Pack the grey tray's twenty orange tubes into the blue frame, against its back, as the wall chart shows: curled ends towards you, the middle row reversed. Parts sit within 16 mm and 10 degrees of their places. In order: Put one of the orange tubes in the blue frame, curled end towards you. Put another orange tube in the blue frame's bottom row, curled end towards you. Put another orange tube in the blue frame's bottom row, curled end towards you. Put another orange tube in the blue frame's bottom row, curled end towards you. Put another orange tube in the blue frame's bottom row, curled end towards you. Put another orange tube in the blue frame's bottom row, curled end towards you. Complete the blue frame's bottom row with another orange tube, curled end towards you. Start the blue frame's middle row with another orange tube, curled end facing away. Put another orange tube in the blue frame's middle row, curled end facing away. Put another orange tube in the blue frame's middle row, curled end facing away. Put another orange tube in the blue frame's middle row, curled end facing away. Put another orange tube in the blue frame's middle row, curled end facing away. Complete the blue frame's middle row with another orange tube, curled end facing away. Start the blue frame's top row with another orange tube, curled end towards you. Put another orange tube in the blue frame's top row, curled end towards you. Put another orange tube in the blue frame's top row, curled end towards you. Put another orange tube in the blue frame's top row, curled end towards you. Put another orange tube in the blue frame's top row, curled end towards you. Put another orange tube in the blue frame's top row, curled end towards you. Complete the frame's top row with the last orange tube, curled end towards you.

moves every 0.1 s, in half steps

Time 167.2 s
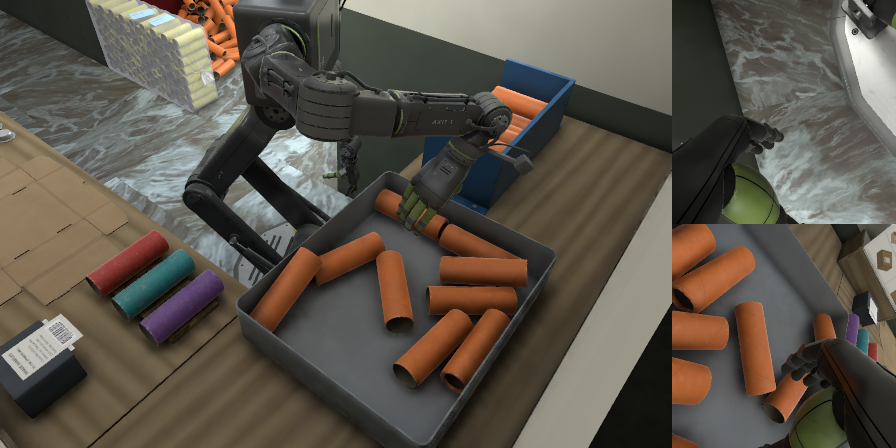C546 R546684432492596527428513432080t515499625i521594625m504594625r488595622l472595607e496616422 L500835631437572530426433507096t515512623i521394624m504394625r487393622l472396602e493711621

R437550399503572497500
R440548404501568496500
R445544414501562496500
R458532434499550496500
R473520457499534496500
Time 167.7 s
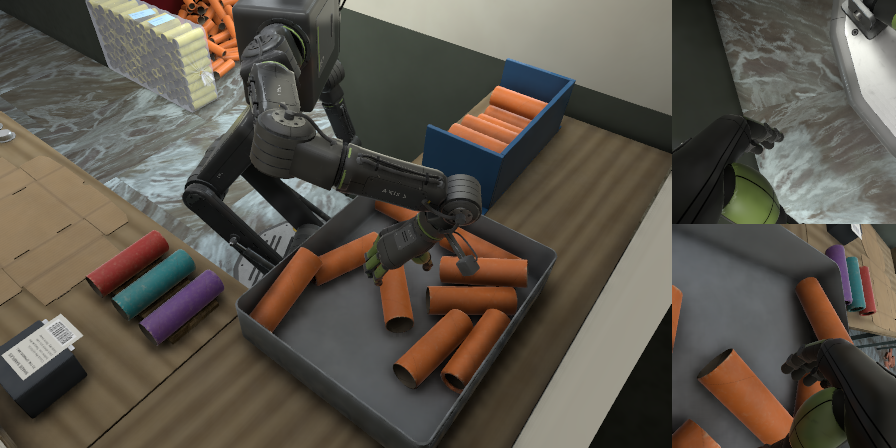C546 R531697407513595527403518486080t515499625i521594625m504594625r488595622l472595607e480626416 L500835631438572530426433507096t515512623i521394624m504394625r487393622l472396602e493711621

R485510479499518498500
hold
R502498501
hold
hold
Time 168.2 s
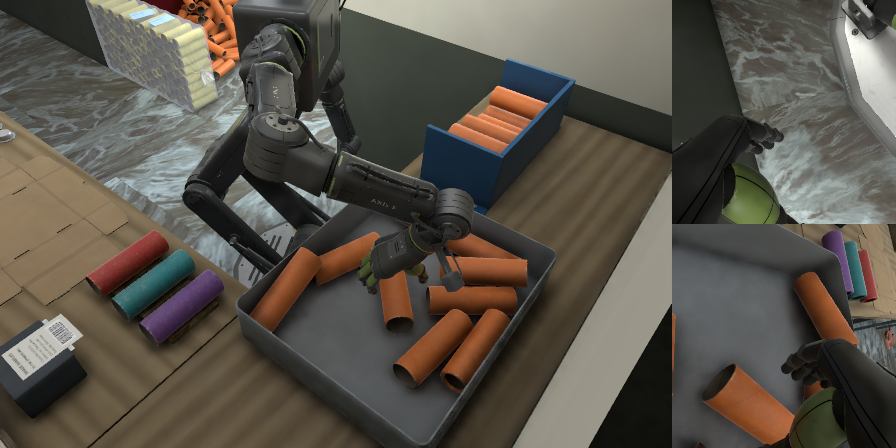C546 R530698404516595526402519494080t515499625i521594625m504594625r488595622l472595607e478627416 L500835631437572530426433508096t515512623i521394624m504394625r487393622l472396602e493711621

R501516511503500505500
R500542521503500511500t500503500i500495500m500496500r500497500l500497501
R504560524503500511500t500504500m500495500r500495500l500496501
R505568520t500507500i500493500m500492500r500492500l500494502
R504560516t500511500i500487500m500488500r500488500l500491501
